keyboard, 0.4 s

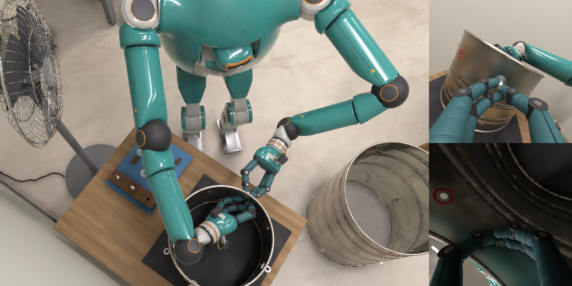R 136 1124 252, 67 43 60, -70 64 33, 1, tips 0 -11 131, 12 -2 125, -12 15 131. L 140 1123 283, -56 1 -83, -74 -45 49, 0, tips 0 5 144, 12 -9 147, -12 1 143. Base. Camera 1253, 4 93 36, 100 -4 0

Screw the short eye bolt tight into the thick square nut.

R> x1 L> d1 f1 s1 k11 l16 thumb 0 1 1 index 0 1 -1
